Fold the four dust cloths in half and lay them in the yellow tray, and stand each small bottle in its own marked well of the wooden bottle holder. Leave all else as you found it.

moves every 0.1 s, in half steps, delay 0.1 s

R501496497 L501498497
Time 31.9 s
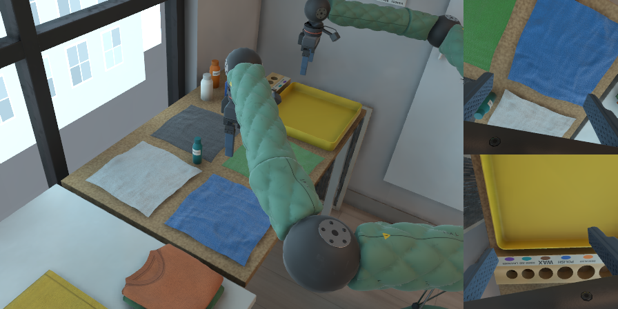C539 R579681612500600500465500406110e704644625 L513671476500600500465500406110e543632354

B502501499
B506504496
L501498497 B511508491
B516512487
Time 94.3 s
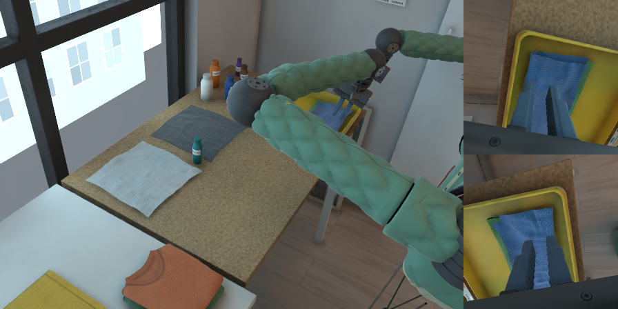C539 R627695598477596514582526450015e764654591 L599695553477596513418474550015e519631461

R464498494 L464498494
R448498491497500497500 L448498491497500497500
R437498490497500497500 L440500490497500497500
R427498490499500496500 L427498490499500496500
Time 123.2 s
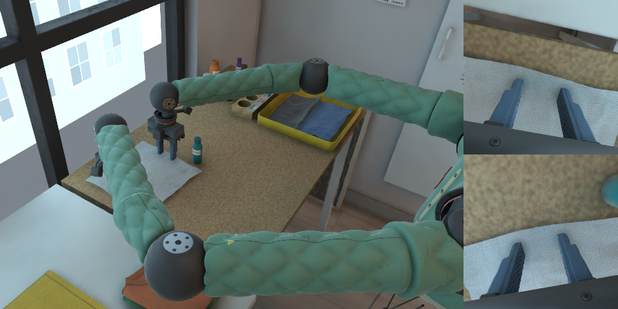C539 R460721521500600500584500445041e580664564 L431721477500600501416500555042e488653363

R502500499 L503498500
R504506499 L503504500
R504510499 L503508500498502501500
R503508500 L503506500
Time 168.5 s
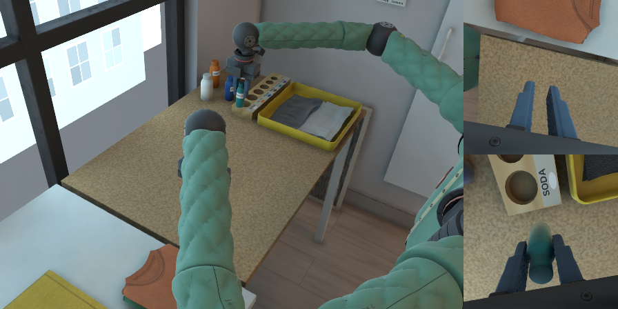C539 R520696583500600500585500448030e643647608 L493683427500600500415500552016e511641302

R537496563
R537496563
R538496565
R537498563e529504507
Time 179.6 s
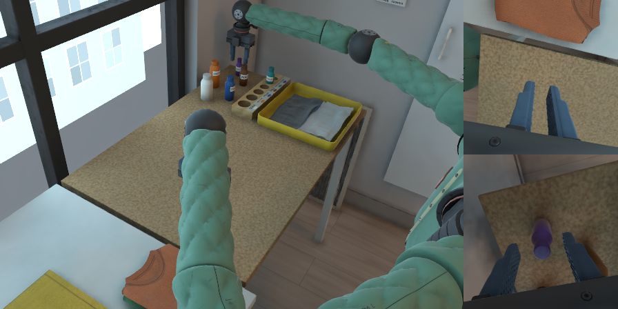C539 R519709670500600500585500448053e628653603 L493683427500600500415500552016e511641302

R503518497
R504510499
hold
hold
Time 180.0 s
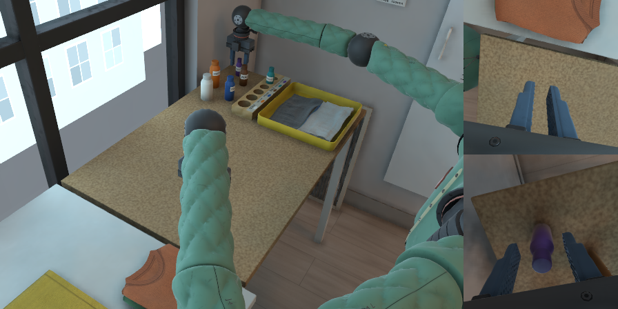C539 R519713670500600500585500448053e628656603 L493683427500600500415500552016e511641302

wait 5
R506500498500500500496
R506504498
hold
R503498497500500500496
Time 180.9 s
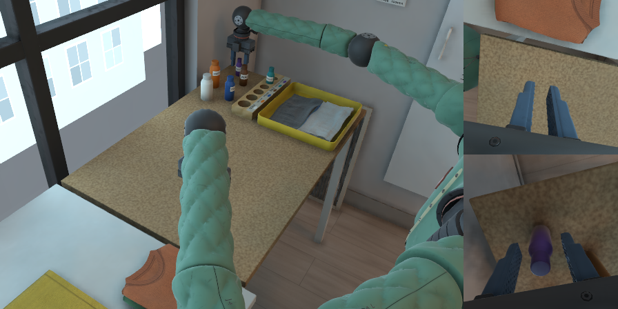C539 R520714670500600500585500448049e629656603 L493683427500600500415500552016e511641302

hold
R503496497500500500496
hold
R502498499500500500496
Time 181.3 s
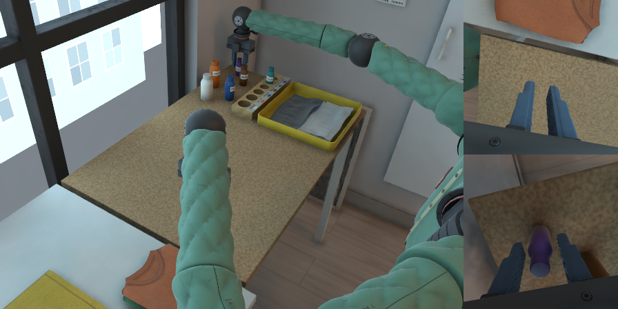C539 R520714670500600500585500448041e629656603 L493683427500600500415500552016e511641302

hold
R503498497500500500496
hold
R504496499500500500496
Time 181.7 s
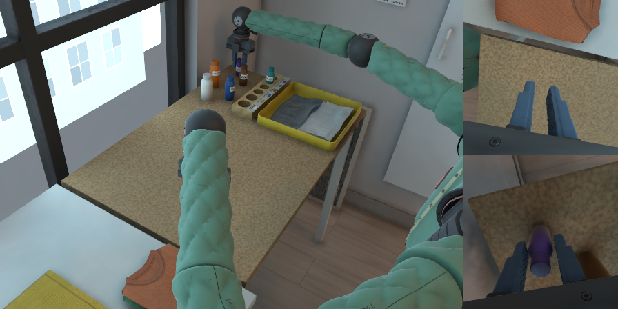C539 R520714670500600500585500448033e629656603 L493683427500600500415500552016e511641302

R502496499
R502496499500500500496
hold
R504496499501500502496
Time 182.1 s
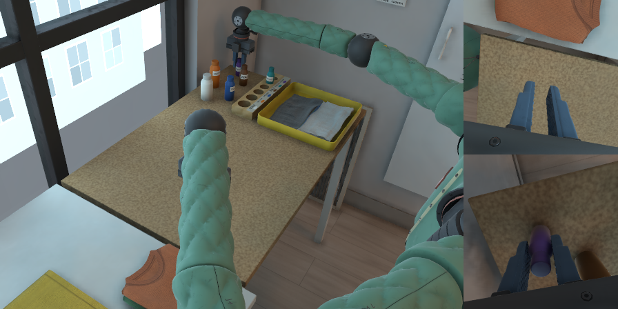C539 R520714670500600500585500448026e628656603 L493683427500600500415500552016e511641302

R503494497
R503488497
R502480499
R502474499
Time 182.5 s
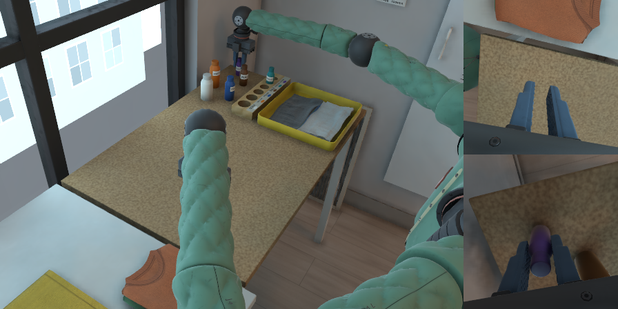C539 R520713670500600500585500448026e629656603 L493683427500600500415500552016e511641302

R502466499
R503458497
R505454496
R507454496498500501500e480482488
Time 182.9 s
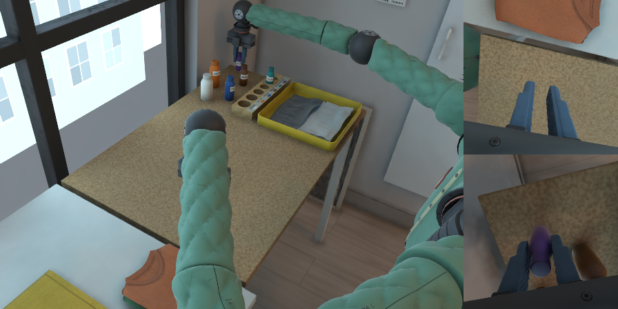C539 R520707670500600500585500448026e629653603 L493683427500600500415500552016e511641302

R518462490
R528476484
R540490480
R543494477
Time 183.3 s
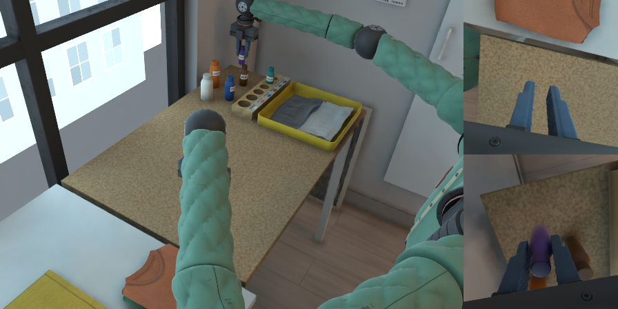C539 R523699668499600500585501448026e635649606 L493683427500600500415500552016e511640302

R548498476
R546498474
R546498475e539504512
R546498475e537498511
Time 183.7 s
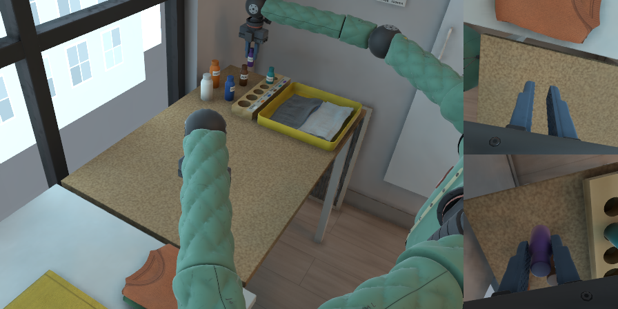C539 R532699663499600500585501448026e649651611 L493683427500600500415500552016e511640302

R548496476e539504509
R546496475
R545496476
R546498474
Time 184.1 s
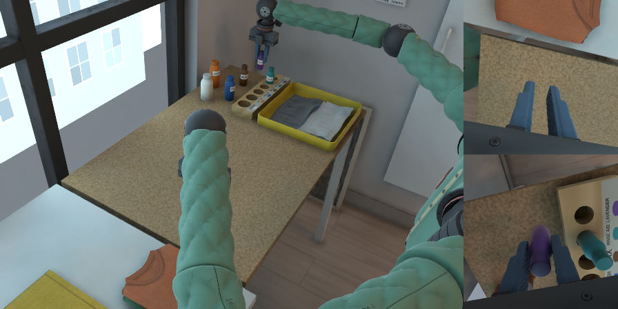C539 R542699657499600500585501448026e663650614 L493683427500600500415500552016e511641302

R546498474
R545498476
R537502479
R530506483e517504502
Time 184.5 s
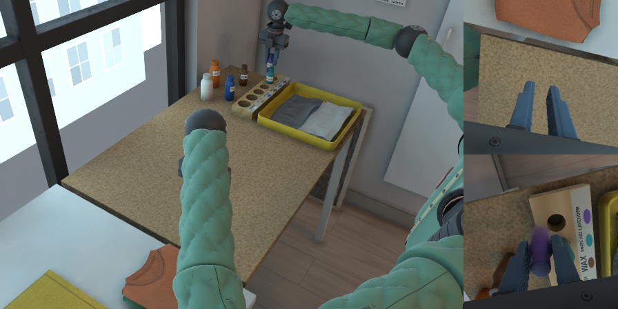C539 R552700652499600500585501448026e674651615 L493683427500600500415500552016e511641302

R518512487e503500500
R511514494e497506500
R505510496
R502504499
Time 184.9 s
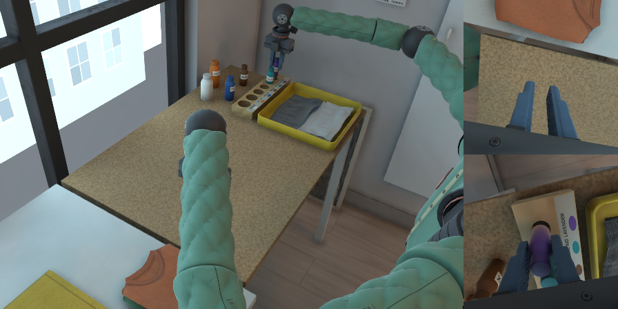C539 R557703650499600500585500448026e679652616 L493683427500600500415500552016e511641303

hold
R500496497
hold
hold
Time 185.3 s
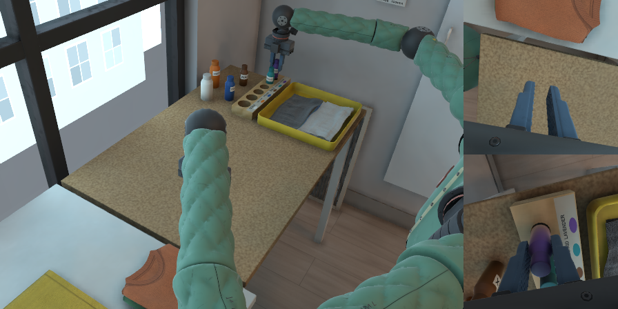C539 R557704650499600500585500448026e680652616 L493683427500600500415500552016e511640302

hold
hold
hold
R499496498
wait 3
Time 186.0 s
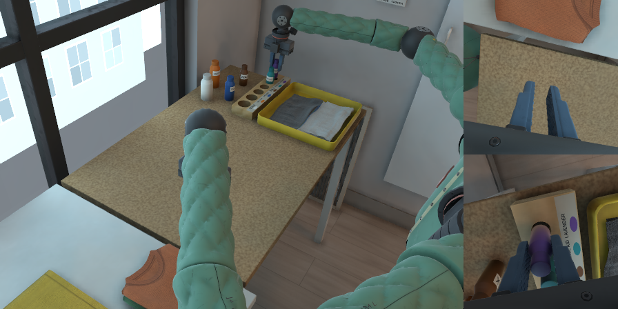C539 R556704650499600500585500448026e679652616 L493683427500600500415500552016e511640302

hold
R503498497502500499500
R503500497
R502502499
R502502499
R502502499
